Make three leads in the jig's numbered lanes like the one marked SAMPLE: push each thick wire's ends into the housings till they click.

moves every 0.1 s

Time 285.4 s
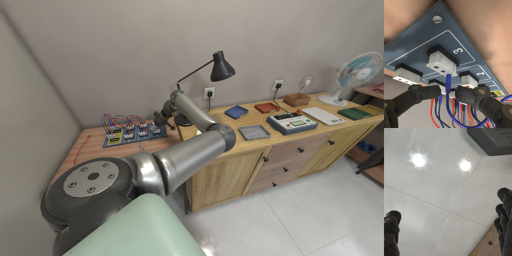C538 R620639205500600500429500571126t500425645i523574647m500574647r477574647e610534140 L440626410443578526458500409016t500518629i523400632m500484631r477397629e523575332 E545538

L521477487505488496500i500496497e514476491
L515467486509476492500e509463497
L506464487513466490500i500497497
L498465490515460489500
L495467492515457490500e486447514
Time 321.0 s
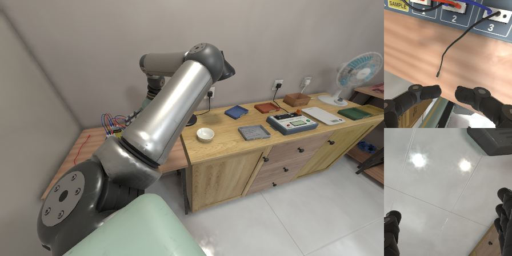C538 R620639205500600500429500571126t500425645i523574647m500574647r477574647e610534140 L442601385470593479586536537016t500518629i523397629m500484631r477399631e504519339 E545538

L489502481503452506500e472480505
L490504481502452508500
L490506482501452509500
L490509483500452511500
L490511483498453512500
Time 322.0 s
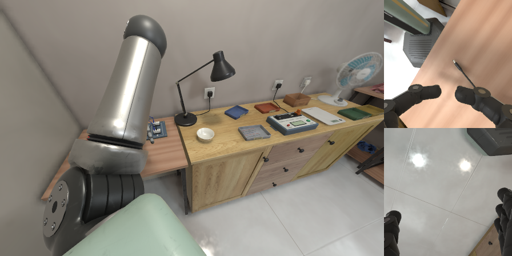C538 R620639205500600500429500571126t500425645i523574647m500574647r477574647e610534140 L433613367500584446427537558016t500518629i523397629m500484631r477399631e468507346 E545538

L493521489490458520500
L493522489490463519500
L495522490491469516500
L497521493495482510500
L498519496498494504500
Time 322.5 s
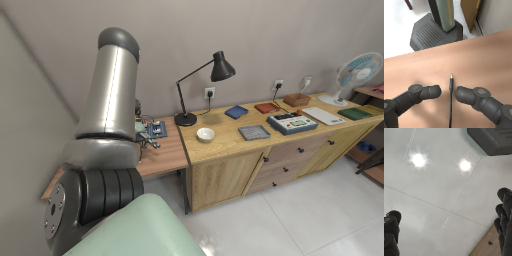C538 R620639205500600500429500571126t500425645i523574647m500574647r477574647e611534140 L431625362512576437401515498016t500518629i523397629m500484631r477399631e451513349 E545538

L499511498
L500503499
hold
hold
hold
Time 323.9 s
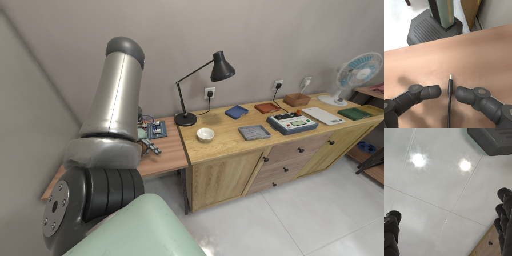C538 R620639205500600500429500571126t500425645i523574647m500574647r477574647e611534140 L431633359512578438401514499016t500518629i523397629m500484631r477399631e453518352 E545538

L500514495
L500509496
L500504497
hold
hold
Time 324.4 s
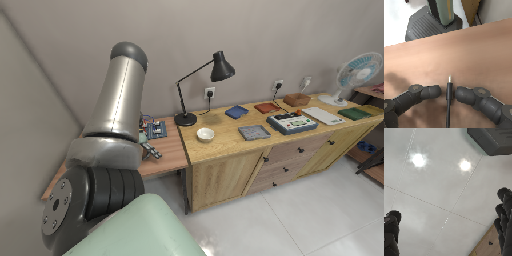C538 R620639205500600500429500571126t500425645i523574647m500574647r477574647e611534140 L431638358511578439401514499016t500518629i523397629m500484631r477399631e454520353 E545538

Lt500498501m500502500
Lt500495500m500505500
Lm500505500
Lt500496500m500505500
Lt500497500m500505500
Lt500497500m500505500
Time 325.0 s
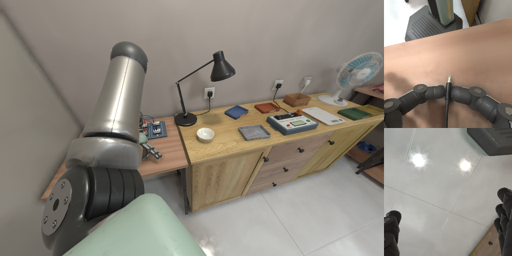C538 R620639205500600500429500571126t500425645i523574647m500574647r477574647e611534140 L431638358511578439401514499005t500513629i523397629m500490631r477399631e454520353 E545538

Lt500501500m500501500
Lt500496497i500502502m500508495r500500499
Lt500491494i500506505m500515489r500503502
Lt500487491m500521484r500505504
Lt500487491i500506505r500505504
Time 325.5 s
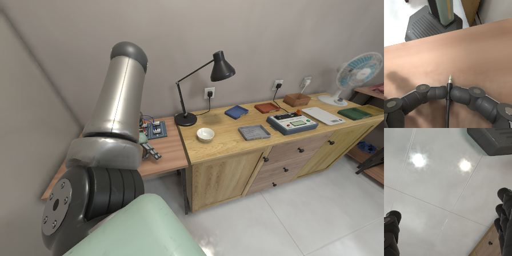C538 R620639205500600500429500571126t500425645i523574647m500574647r477574647e611534140 L431638358511578439401514499002t500512628i523402633m500492630r477405635e454520353 E545538

L499492499t500487492i500506505m500519487r500504503
L499484499t500488493i500506505m500518488r500504503
L500480499t500489493i500507505m500517489r500503502
L500480499t500493496i500506504m500512493r500502502
L500487499i500503502
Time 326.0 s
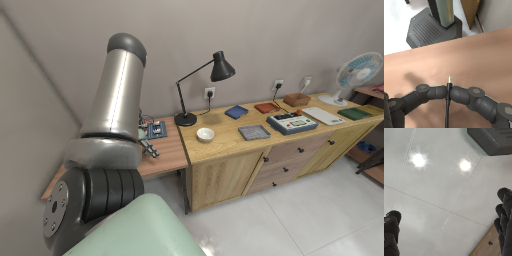C538 R620639205500600500429500571126t500425645i523574647m500574647r477574647e611534140 L431631358511579439401514499002t500512629i523411640m500492630r477411640e455514351 E545538

L500495499i500503502m500511493
hold
hold
L501490503503508496500i500500499
L503479506506517491500
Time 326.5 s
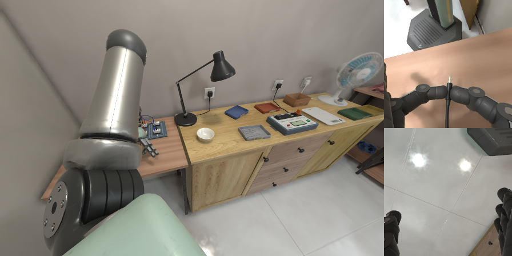C538 R620639205501600500429500571126t500425645i523574647m500574647r477574647e611534140 L431628358510579440401516504002t500512629i523414642m500492631r477413641e457513350 E545538

L506468510508525488500i500501500
L506462512509531485500i500505503
L507462515509538483500t500492495i500507504m500513492
L508466516509542483500t500491494i500505503m500515491
L509471518508544483500t500489493i500502501m500517489
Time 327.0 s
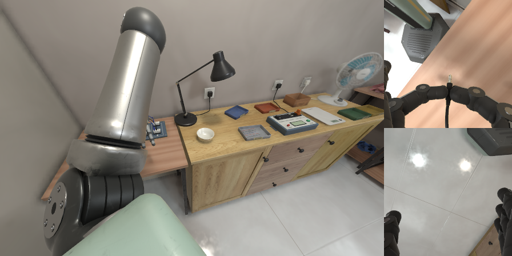C538 R620639205500600500429500571126t500425645i523574647m500574647r477574647e611534140 L435610366499587451431535563002t500512629i523419644m500492631r477413641e473504343 E545538

L509475518507545484500t500488491i500501500m500519486
L508478519506546486500t500486490m500521484
L508481519505547487500t500485489i500501500m500523482
L509482520503548488500i500502501
L509484519502548490500t500484489m500524482
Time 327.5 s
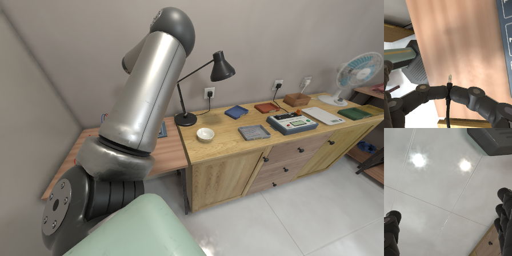C538 R620639205500600500429500571126t500425645i523574647m500574647r477574647e610534140 L440598377486593466516536592002t500512629i523421645m500492631r477413641e489505339 E545538

L509485519501548492500
L509486520500549493500
L510487520499548495500
L510488520497548497500e522508492
L510489519496548499500e520507491
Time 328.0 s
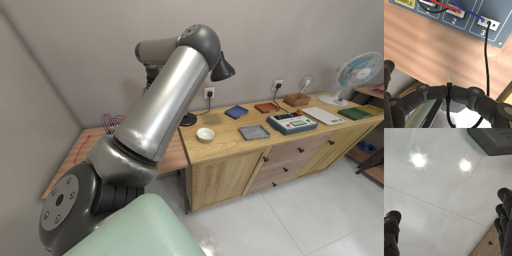C538 R620640205500600500429500571126t500425645i523574647m500574647r477574647e610534140 L445591389473595483585532541002t500511629i523422645m500492631r477413641e503511335 E545538

L510490520495549500500e521512493
L510491520494548502500
L510492521493548504500
L510495522491548506500e516514495
L510497523490547507500e514513495
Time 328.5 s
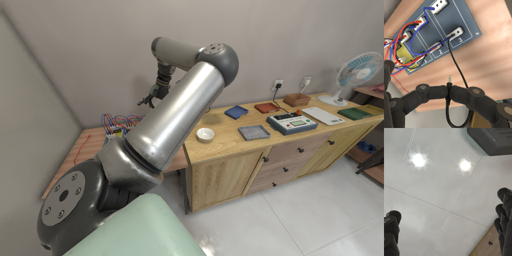C538 R620640205500600500429500571126t500425645i523574647m500574647r477574647e610534140 L451587401461592501581535454002t500511629i523422645m500492631r477413641e514519332 E545538

L507501524489547509500e513521500
L504506527489546510500
L499514531488544512500
L493521534487542513500
L487529536488538513500
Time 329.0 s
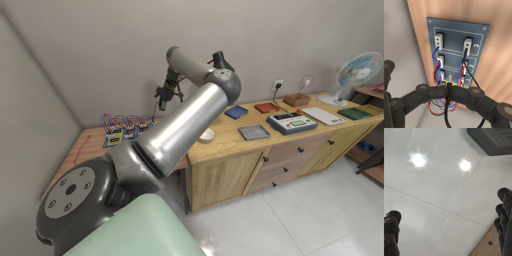C538 R620640205500600500429500571126t500425645i523574647m500574647r477574647e610534140 L453592417451585518510526404002t500511629i523422645m500492631r477413641e518535336 E545538

L484537536489535513500
L485545530490530512500
L487550522491525511500
L483547513494517508500
L478538505498509504500
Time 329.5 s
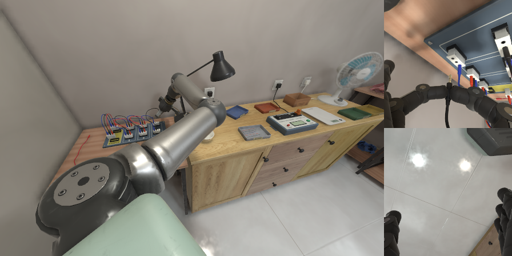C538 R620640205500600500429500571126t500425645i523574647m500574647r477574647e610534140 L445616432446579529458505409001t500511629i523422645m500492631r477413641e514559343 E545538

L477522502500503501500
L478509501t500487491i500501500m500520486
L486502500t500491494i500503501m500515491r500500499
Lt500492495m500512493
Li500501500m500513492r500498499
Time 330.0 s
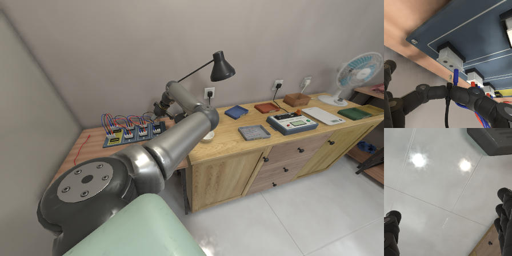C538 R620639205500600500429500571126t500425645i523574647m500574647r477574647e610534140 L437623433446579531455504411002t500511629i523424646m500492631r477416643e510564345 E545538

Li500499499
hold
hold
L499503500
L498507500501500500500
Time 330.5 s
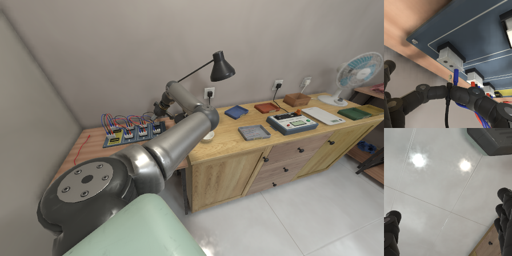C538 R620639205500600500429500571126t500425645i523574647m500574647r477574647e610534140 L437623433446579531455504411002t500511629i523423645m500492631r477413641e510564345 E545538

L498509500
L498510499
L499509499
L499508499
L500506499t500491495i500499500m500514491
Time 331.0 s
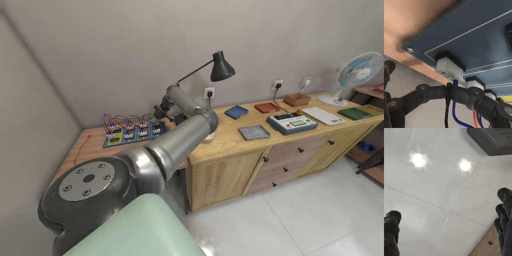C538 R620640205500600500429500571126t500425645i523574647m500574647r477574647e610534140 L436628433446578531455505411002t500511629i523423645m500492631r477413641e510567345 E545538

L499506500t500490494m500517489r500498499
L499504500t500488493m500519487
Lt500487492m500521485
Lt500485490m500523483
Lt500484489m500525481
Lt500488492m500520486
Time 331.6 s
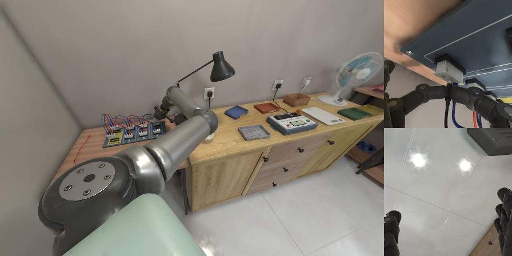C538 R620640205500600500429500571126t500425645i523574647m500574647r477574647e610534140 L436629433446578531455505411002t500511629i523422645m500492631r477411640e510568345 E545538

L499501499t500496498m500508496
L500500499t500501500m500501500
Lm500499500
L501499499t500501500
L499495500499500501500t500501500m500498500
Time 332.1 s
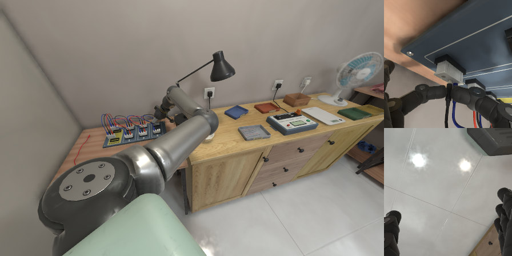C538 R620640205500600500429500571126t500425645i523574647m500574647r477574647e610534140 L437628433446578531455505411004t500513629i523422645m500491631r477411640e510568345 E545538

L497491500498500502500t500504500m500497500
L496489500498500502500t500506500m500496500
L497490500498500501500t500504500
L498494500498500501500t500501500i500493497m500497500r500496497e497494503
Lt500499500i500486492r500493495e499495501
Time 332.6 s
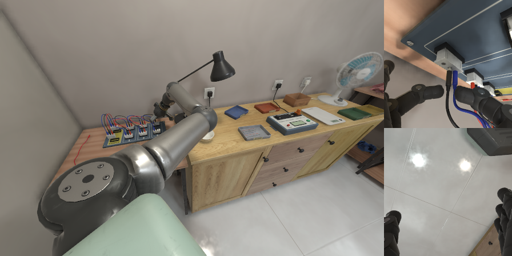C538 R620639205500600500429500571126t500425645i523574647m500574647r477574647e610534140 L436624433444578528455500411012t500517629i523421645m500487631r477411640e509565346 E545538

Li500486492r500490492
Lt500497500i500481487m500503499r500489491
Lt500494500m500506499
hold
Lm500505500
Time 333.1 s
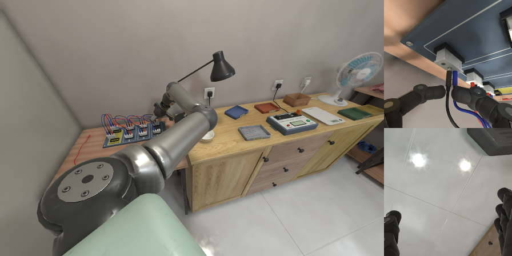C538 R620640205500600500429500571126t500425645i523574647m500574647r477574647e610534140 L436624433444578528455500411004t500512629i523398630m500490630r477398630e509565346 E545538

Lt500496500m500505500
Lt500496500m500501500
Lt500498498m500505497
Lt500491494i500503502m500515490r500503502
L499500500t500486489i500506505m500524482r500506505
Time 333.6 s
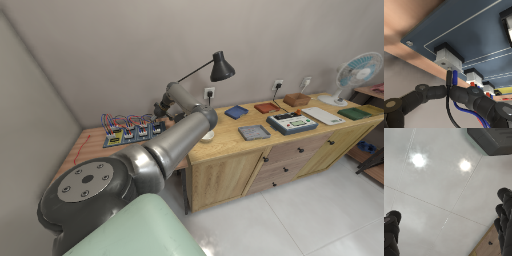C538 R620640205500600500429500571126t500425645i523574647m500574647r477574647e610534140 L436624433444578528455500411002t500511630i523398630m500491631r477398629e509565346 E545538

Lt500484488i500506505m500525480r500508507
Li500506505r500506505
L500501499i500506505m500526480r500505503
L501503499i500507505r500504503
L501506499i500506504
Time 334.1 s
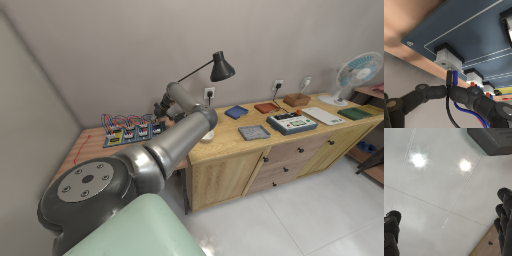C538 R620640205500600500429500571126t500425645i523574647m500574647r477574647e610534140 L436624433444578528455500411001t500510629i523408638m500492631r477411640e509565346 E545538

L500508499
L500510500i500504502
L498510500i500504502r500501500
L498510500i500505502r500501500
L498511500i500505503
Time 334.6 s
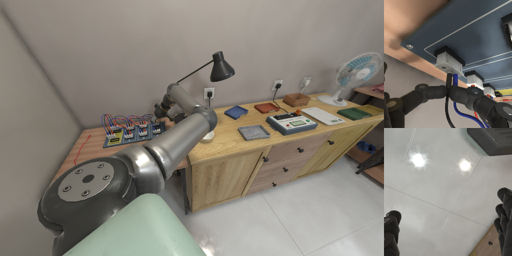C538 R620640205500600500429500571126t500425645i523574647m500574647r477574647e610534140 L436626434443577529455500411001t500510629i523415642m500491631r477412641e508566347 E545538

Li500505503r500504502
L498509500i500505502r500506503
Li500502501r500506503
Li500501500r500505503
Li500501500r500505502
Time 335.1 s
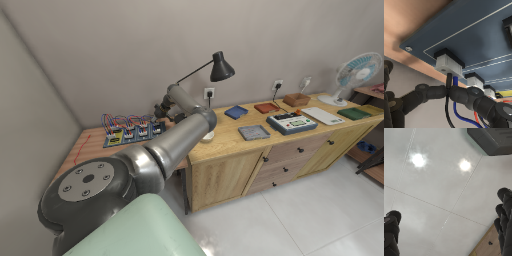C538 R620640205500600500429500571126t500425645i523574647m500574647r477574647e610534140 L436627434444578529455500411001t500510629i523421645m500491631r477418643e508566347 E545538

L498508500
L498509500
L498510500
hold
hold
L499507499t500486490i500498499m500524483r500498499
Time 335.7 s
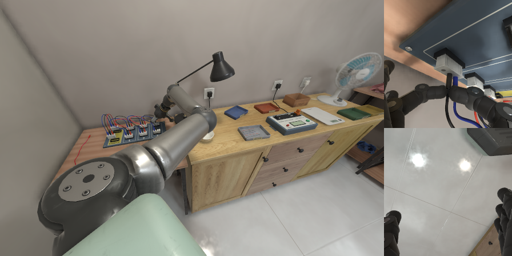C538 R620640205500600501429500571126t500425645i523574647m500574647r477574647e610534141 L435627434444577529455501411001t500510629i523422645m500491631r477422645e508567347 E545538

L500503499t500491494i500489494m500515490r500489494
L502503499t500501499i500483490m500501498r500483490
L505502498t500507500i500481488m500493499r500481488
L515498497t500508500i500484489m500491499r500484489
L522489496501498499500m500492501
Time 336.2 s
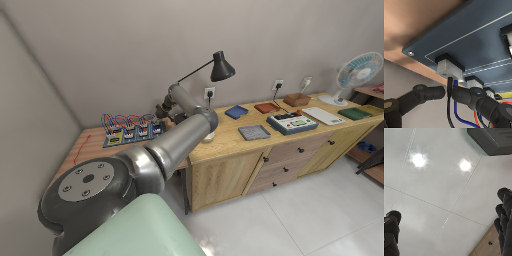C538 R620639205500600500429500571126t500425645i523574647m500574647r477574647e610534140 L439627432444578528455500411010t500515629i523402633m500487630r477402633e511566345 E545538

L517474490504490496500t500503500m500497501
L506462484507481492500
L492456482509472489500t500499500e494454505
L482454481511466488500e484447508
L478456480511463489500
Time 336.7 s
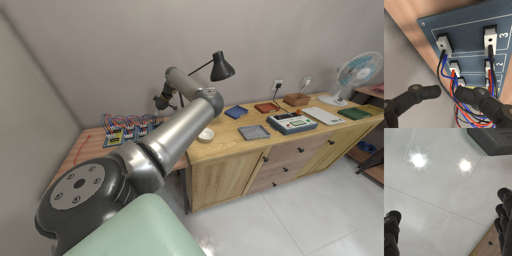C538 R620639205500600500429500571126t500425645i523574647m500574647r477574647e610534140 L440607425447583517495518402016t500517629i523397629m500484631r477397629e510547345 E545538

L478457480511461490500
L477460480510460491500
L474462478510459493500
L472467476509458495500
L470470474509457497500e462459497
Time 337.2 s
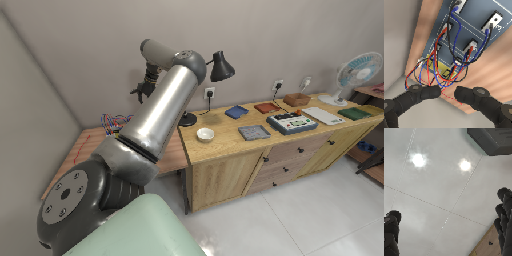C538 R620640205500600500429500571126t500425645i523574647m500574647r477574647e610534140 L428586413454589496566531432015t500517629i523397629m500484631r477397629e494522347 E545538

L468475472508457499500
L467479470507457500500
L465484469507458502500
L464489468506458504500
L463493467504457506500
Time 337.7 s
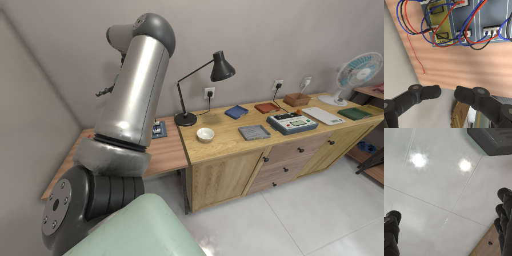C538 R620639205500600500429500571126t500425645i523574647m500574647r477574647e610534140 L410575396464590476592538505015t500517629i523397629m500484631r477397629e474505344 E545538

L462497466504457507500
L462501466503457509500
L463503467502458511500
L464507468500459512500
L465511468499460514500
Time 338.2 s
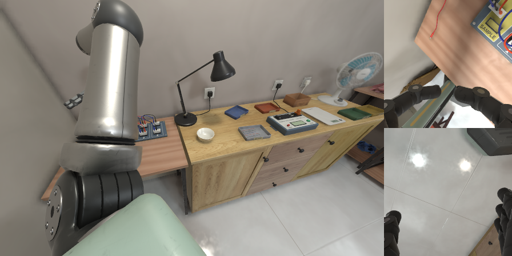C538 R620639205500600500429500571126t500425645i523574647m500574647r477574647e611534140 L390576378477587456552549570015t500517629i523397629m500484631r477397629e456501342 E545538

L465517468498460516500
L466521469498460517500
L469525472497462518500
L470529474495462519500
L473533476494463521500
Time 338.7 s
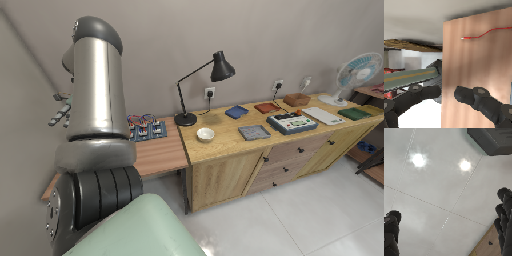C538 R620639205500600500429500571126t500425645i523574647m500574647r477574647e611534140 L372588362490578439475558578015t500517629i523397629m500484631r477397629e440509345 E545538

L475538477493464522500
L477540480492465524500
L478541481491467525500
L479543481490468525500
L480543481490469525500
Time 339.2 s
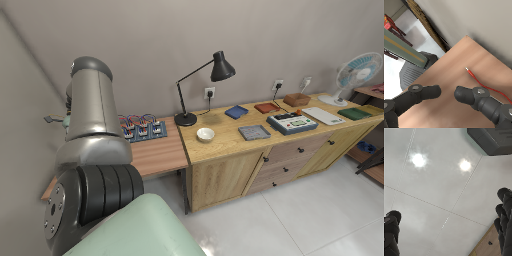C538 R620639205500600500429500571126t500425645i523574647m500574647r477574647e611534140 L360610351503565424413540531015t500517629i523397629m500484631r477397629e424531349 E545538

L482541483490474523500
L484537485491480519500
L490529490495488512500
L495521494
L499511497
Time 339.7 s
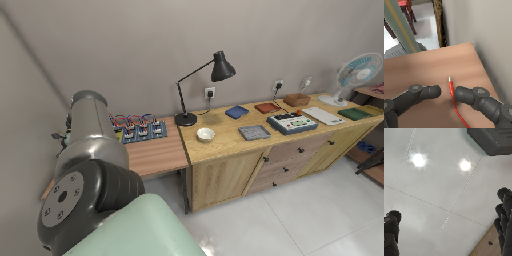C538 R620639205501600500429500571126t500425645i523574647m500574647r477574647e611534140 L354627345511557419401514497015t500517629i523397629m500484631r477397629e413552347 E545538

L500503499501500500500
hold
hold
L500506494501501500500
L501513490503500500500
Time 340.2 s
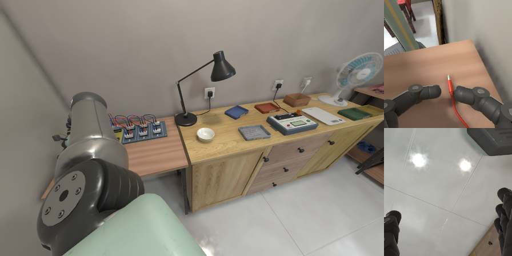C538 R620639205500600500429500571126t500425645i523574647m500574647r477574647e611534140 L353630344510558419401514497015t500517629i523397629m500484631r477397629e413553347 E545538

L501515489503500500500
L500515490503500500500
L500513493
L500509495
L500504497
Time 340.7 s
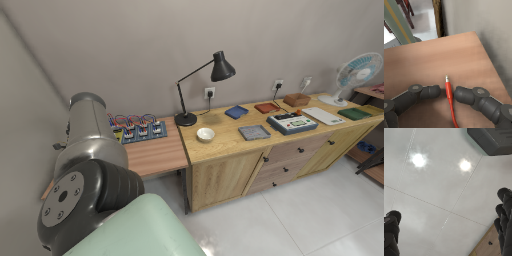C538 R620639205500600500429500571126t500425645i523574647m500574647r477574647e611534140 L354638341510561421401514498015t500516628i523397629m500484631r477397629e412553347 E545538

Lt500501501
Lt500498501m500504500
Lt500496501m500505500
Lm500505500
L501502498t500496501m500505500
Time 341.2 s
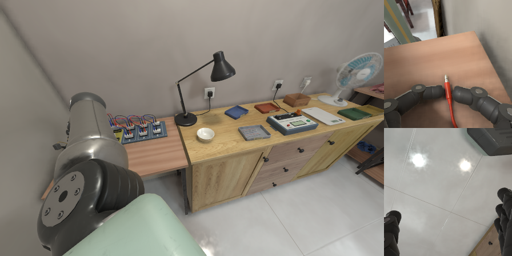C538 R620639205500600500429500571126t500425645i523574647m500574647r477574647e611534140 L353638341510561422401513498008t500514628i523397629m500488631r477397629e412553347 E545538

Lm500505500
Lt500497501m500505500
Lt500497501m500505500
Lt500499499m500505497
Lt500493495i500503503m500514490r500503503
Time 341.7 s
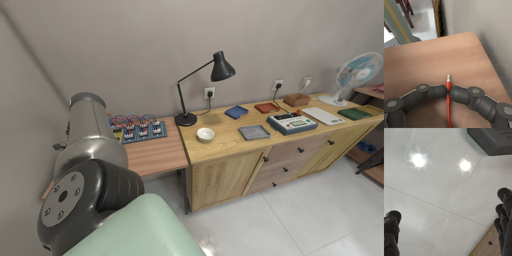C538 R620639205500600500429500571126t500425645i523574647m500574647r477574647e611534140 L353638341510561422401513498002t500511629i523397629m500492632r477397629e412553347 E545538

Lt500488491i500506505m500522482r500506505
L501498499t500486490i500508506m500523480r500508507
L501490499t500485490i500506505m500525480
L500483498i500506505r500506505
L500478499t500486491i500507505m500523482r500507505
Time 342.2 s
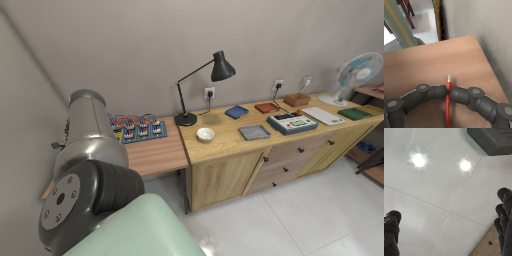C538 R620639205501600500429500571126t500425645i523574647m500574647r477574647e611534140 L354634340511561422401514498001t500511628i523405636m500492632r477404635e413550347 E545538

L500481499t500490494m500519486r500507505
Lt500493497i500505503m500514491r500506504
L500498499t500493496i500505503r500505503
Li500505503
Lr500503502
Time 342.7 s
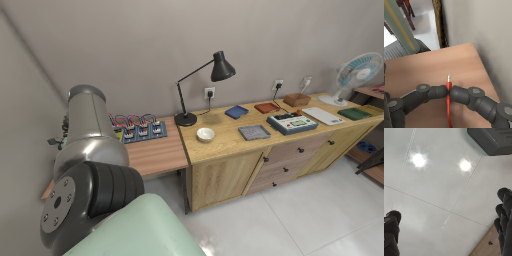C538 R620639205501600500429500571126t500425645i523574647m500574647r477574647e611534140 L354630340511561422401514498001t500512629i523414642m500492632r477413641e414547347 E545538

L502493497501503497500r500503502
L504482493503509493500
L507470489506515488500r500501500
L509459485507520484500
L511451484508525481500t500492495i500501500m500515489
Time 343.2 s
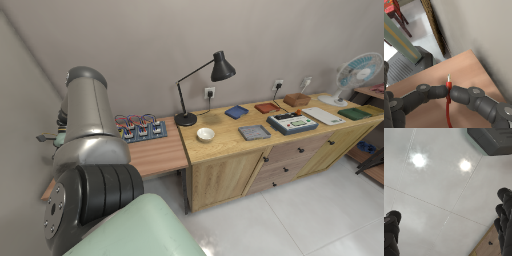C538 R620639205501600500429500571126t500425645i523574647m500574647r477574647e611534140 L356618336505565425407530520001t500512629i523416643m500492632r477416643e422531348 E545538

L514448486508529479500t500490494m500517487r500502501
L520451493507532478500t500489493i500501500m500519485r500504502
L526455503507534478500t500487492i500503501m500521483
L531461512505534479500t500486491m500523481
L534466519504535480500t500485490i500504502m500525479r500502501
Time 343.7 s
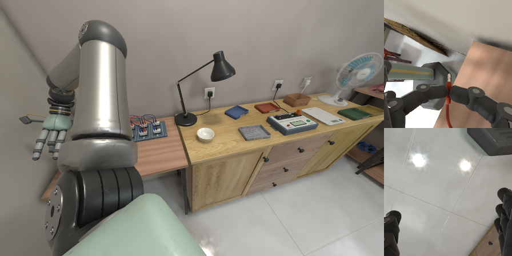C538 R620639205501600500429500571126t500425645i523574647m500574647r477574647e611534140 L368593336490576435453554570001t500511629i523420644m500492632r477419644e447508346 E545538

L537472524503535481500r500502501
L539476528502535482500e544483489
L539480530501535483500e540487488
L539483531500536484500e539491489
L538486530498538485500e539496490
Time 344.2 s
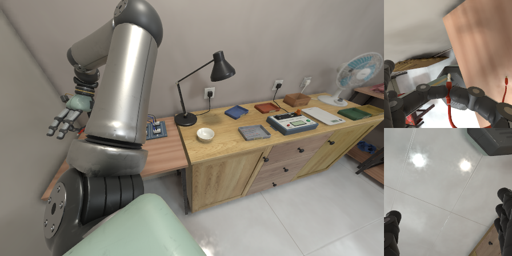C538 R620639205500600500429500571126t500425645i523574647m500574647r477574647e611534140 L389581352477583449526556579001t500511629i523422645m500492632r477421645e472500340 E545538

L536489527497540486500
L534493525496543486500
L531497521495544487500
L528501518494544489500
L526504514493544491500
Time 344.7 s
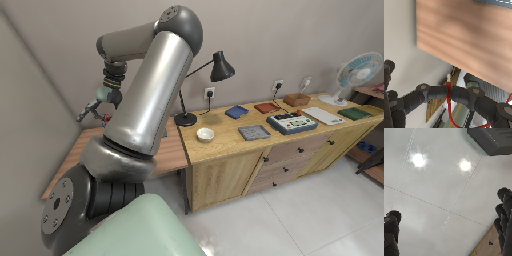C538 R620639205500600500429500571126t500425645i523574647m500574647r477574647e610534140 L407579365462586466584547526001t500511629i523422645m500492632r477421645e494505336 E545538

L525507512491546492500e540521491
L524510510489546494500e539523490
L525513510488545496500e539528489
L529517511488545498500e539531485
L534520512487543500500e539533481
